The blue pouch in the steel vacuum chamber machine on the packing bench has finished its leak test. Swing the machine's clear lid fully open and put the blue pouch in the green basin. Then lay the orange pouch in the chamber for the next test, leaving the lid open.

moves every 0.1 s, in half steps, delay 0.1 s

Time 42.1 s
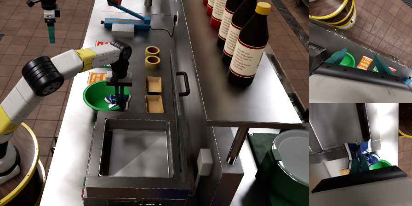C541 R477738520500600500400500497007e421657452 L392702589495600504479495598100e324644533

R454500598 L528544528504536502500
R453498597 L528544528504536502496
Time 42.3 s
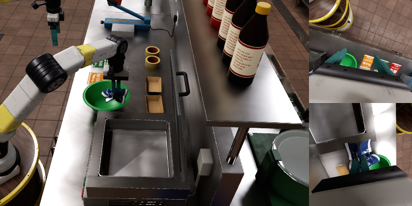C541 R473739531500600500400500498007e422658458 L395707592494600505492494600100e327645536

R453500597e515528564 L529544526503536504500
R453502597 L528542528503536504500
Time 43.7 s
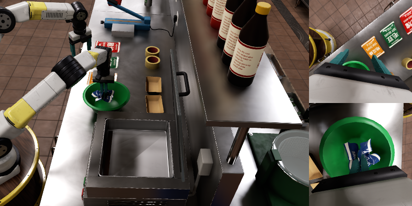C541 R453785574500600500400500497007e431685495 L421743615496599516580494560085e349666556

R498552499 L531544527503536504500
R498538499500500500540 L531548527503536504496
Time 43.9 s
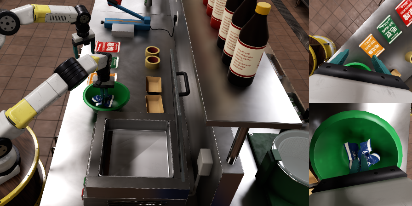C541 R453791574500600500400500498007e432686495 L423747617496599517586495551085e351668557

R498522499500500500540 L529554526504536502500
R499510497501500498540 L529558526504536502500
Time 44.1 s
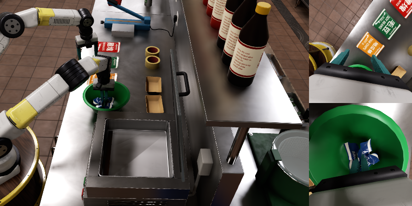C541 R453795574500600500400499497007e432689497 L427752620497598518592495539081e354673559

R499500497501500498540 L531564527503534504500
R498498499500500500540 L531568527501534503500
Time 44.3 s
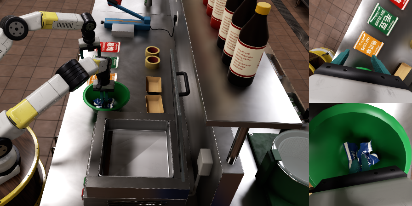C541 R453795574500600500400500497031e432689497 L431761624499598519597497523081e359681563

R498498499500502500534 L531576527502536501500
L528580528504536502500
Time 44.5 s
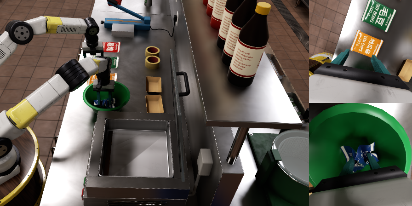C541 R454795574500600500400500498047e432689497 L434767627500598519599498513081e360684565

L528582525504534502500
L524578523504532502500
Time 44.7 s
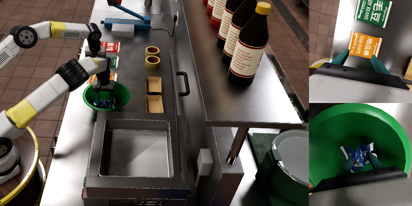C541 R453795574500600500400500498065e432689497 L437776630501598520600499499081e363691567

L519560516502524501500
L511538510502514501500
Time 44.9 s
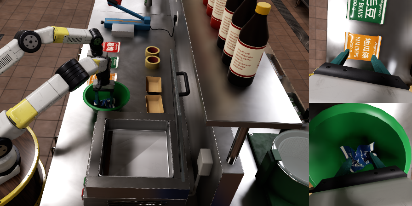C541 R453795574500600500400500498065e432689497 L440785632503598520599500488081e366698569

L504518505502508501500
hold
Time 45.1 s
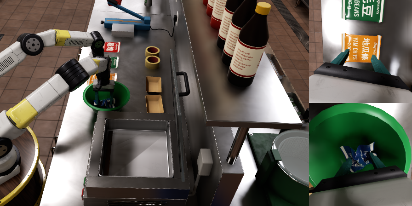C541 R453795574500600500400500498065e432689497 L441788634503598521599500484081e367703570

hold
hold
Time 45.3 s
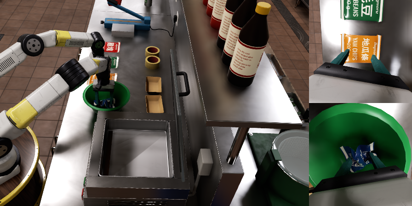C541 R453795574500600500400500498065e432689497 L441789634503598521599501483081e368704570

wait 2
L496496495
hold
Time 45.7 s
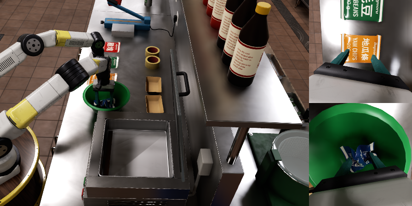C541 R453795574500600500400500498065e432689497 L441789634503598521599500483081e367704570

hold
hold
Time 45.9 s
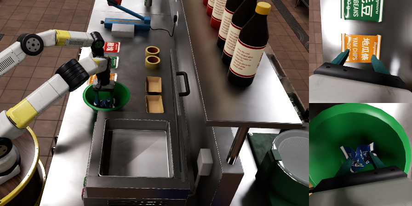C541 R453795574500600500400500498065e432689497 L441788633503598521599500483081e367703570

R499482497 L504514502503498499500
R499460497 L508530506505498498500
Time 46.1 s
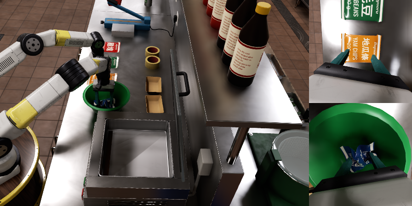C541 R453795574500600500400500498065e432688497 L441789634503598521599500483081e368704570

R499432497 L512546513510498498500
R498410495 L511550517511498497500
